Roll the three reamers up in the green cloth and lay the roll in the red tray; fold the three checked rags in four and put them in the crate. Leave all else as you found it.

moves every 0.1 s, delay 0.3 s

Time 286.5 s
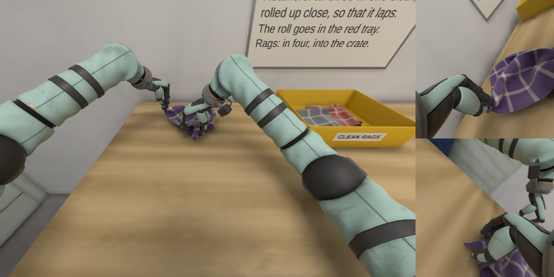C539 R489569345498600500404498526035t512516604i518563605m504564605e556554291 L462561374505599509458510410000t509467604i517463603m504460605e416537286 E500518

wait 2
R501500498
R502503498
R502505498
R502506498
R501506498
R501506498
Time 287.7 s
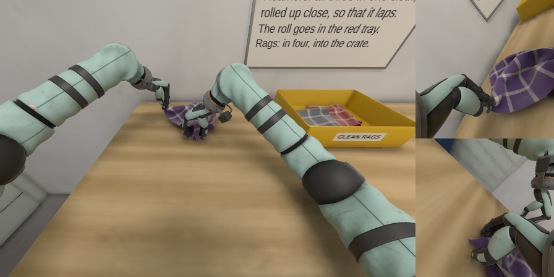C539 R489573345498600501404498526035t512516604i518563605m504564605e557558290 L462561374505599509458510410000t509467604i517463603m504460605e416537286 E500518

hold
hold
Rt500503500i500498500m500497500
Rt500505500i500496500m500495500
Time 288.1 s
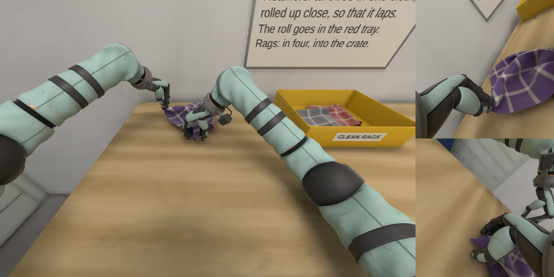C539 R490574345498600500404498526035t512516604i518563605m504563605e557558290 L462561374505599509458510410000t509467604i517463603m504460605e416537286 E500518

Ri500496500
Rt500505500i500496500m500495500
Ri500496500m500495500
Rt500504500i500496500m500495500
Rt500504500i500496500m500495500
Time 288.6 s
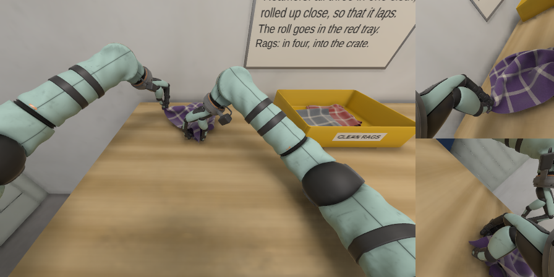C539 R490574345498600500404498526029t512519604i518560605m504559605e557558290 L462561374505599509458510410000t509467604i517463603m504460605e416537286 E500518

Rt500504500i500496500m500495500
Rt500504500i500496500m500495500
Rt500505500i500496500m500495500
Rt500505500i500496500m500495500
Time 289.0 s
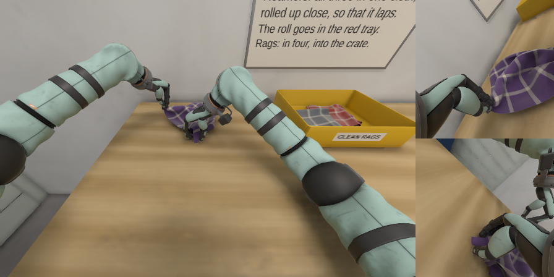C539 R490574345498600500404498526020t512522604i518555605m504554605e557558290 L462561374505599509458510410000t509467604i517463603m504460605e416537286 E500518

R501500499t500505500i500495500m500495500
Rt500506500i500495500m500495500
Rt500506500i500495500m500495500
R500500499t500507500i500495500m500495500
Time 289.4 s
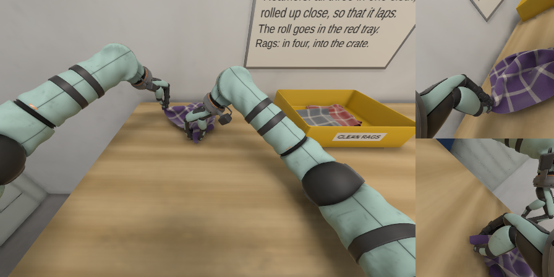C539 R490574345498600500404498526009t513527605i518550605m504547605e557558290 L462561374505599509458510410000t509467604i517463603m504460605e416537286 E500518

Rt500507499i500495500m500495500
Rt500509499i500494499m500495500
Rt500508499i500494498m500496499
Rt501517495i499491497m500495497
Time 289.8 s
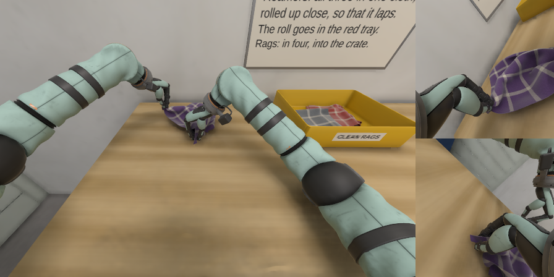C539 R490574345498600500404498526001t513530606i518545606m504542606e557558290 L462561375505599509458510410000t509467604i517463603m504460605e416537286 E500518

Rt502528489i498485493m501491495
Rt504535483i497480490m501488493
hold
hold
hold
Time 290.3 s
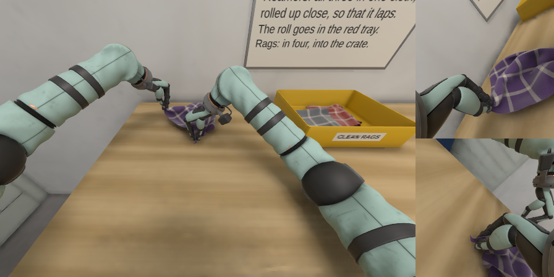C539 R489574345498600501404498526000t513531606i518543606m503541606e557558290 L462561375505599509458510410000t509467604i517463603m504460605e416537286 E500518

hold
R501495499
R501490499
R500487498
R500486498
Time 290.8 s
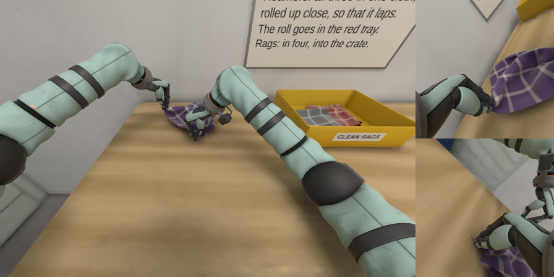C539 R489574345498600501404498526000t513534606i518540605m504540606e557558290 L462561375505599509458510410000t509467604i517463603m504460605e416537286 E500518

R501486498
R501487498
hold
hold
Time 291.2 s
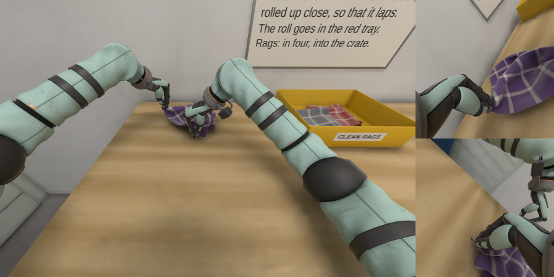C539 R489569345498600500404498526000t513535605i518540605m504540606e557555290 L462561374505599509458510410000t509467604i517463603m504460605e416537286 E500518

R501498498
hold
hold
R503494497 L501492495500498500500
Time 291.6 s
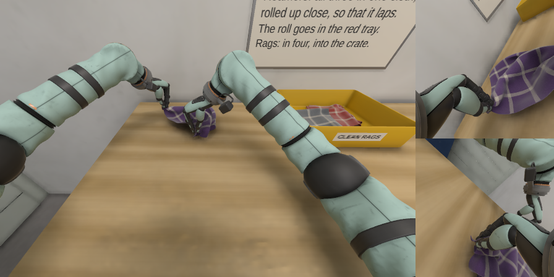C539 R490566345498600500404498526000t513535605i518540605m504540606e556553291 L462561374505599509458510410000t509467604i517463603m504460605e416537286 E500518

R506489496 L501486493500496500500
R509484494501499501500 L501481490500494500500
R511482492 L501478487500493500500
R512481492500500501500 L501478486500493500500
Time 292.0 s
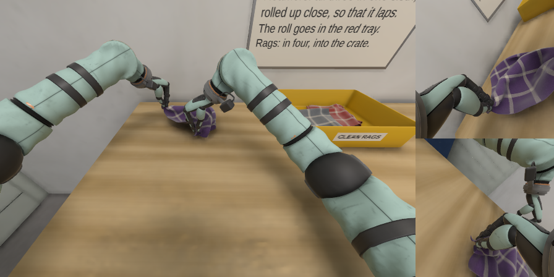C539 R490565344498600500404498526000t513535605i518540605m504540606e557553291 L462559373505599509460510409000t509467604i517463603m504460605e416536286 E500518

R512482492 L501480485500493500500
R512483491500500502500 L502481484500493500500
R513482491 L501482484500494500500
R513483491500500501500 L502483482500495501500
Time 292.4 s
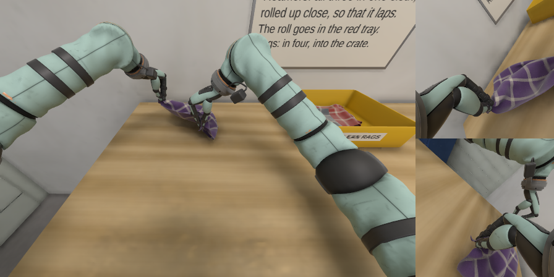C539 R495558342497600501403497526000t513535605i518540605m504540606e561551291 L462551369504599510470511405000t509467604i517464603m504460605e413532284 E500518

R512484490500500501500e507498499 L502485480499494501500
R513484490500500501500e507499499 L503485479499494500500
R513484490500500501500 L504485479500495500500
R513485489500500501500 L504486478500495500500
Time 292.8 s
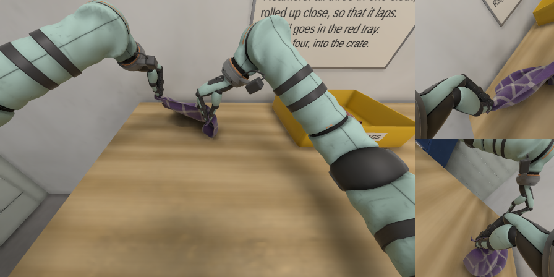C539 R500551338495600502404495526000t513535605i518540605m504540606e567548291 L462544361502599511479511403000t509466604i517464603m504460605e410527282 E500518

R514485489500500501500 L503487477499495500500
R514485489500500501500 L504488477499495500500
R514486488500500502500 L504488478500495500500
R514486488 L503490478500495500500
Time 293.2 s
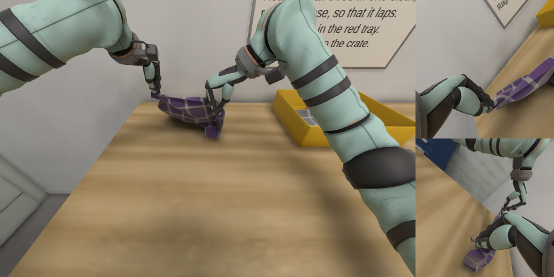C539 R506544334493600502404493526000t513535605i518540605m504540606e572547290 L464538352501599511488511401000t509466604i517464603m504460605e407522279 E500518

R515486488500500501500 L502490478500495500500
R515486488500500501500 L502490477500495500500
R515487488500500501500 L502491477500495501500
R515487487500501501500 L502491477500495501500
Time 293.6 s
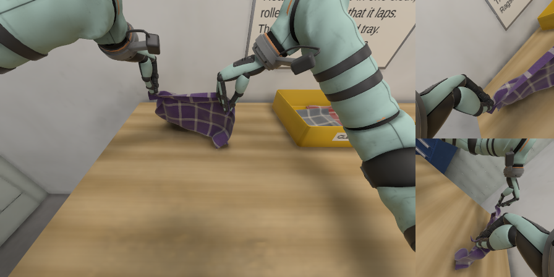C539 R511539330491600503404491526000t513535605i518540605m504540606e578545289 L465534344501599511495511401000t509466604i517464603m504460605e405517276 E500518

R515487487500502502500t504531484 L502491477500495500500
R516487488501503502500 L501492477500496501500
R517487488m500486492 L500493477501496501500
R518488487500502501500 L499494477501495501500m501512493
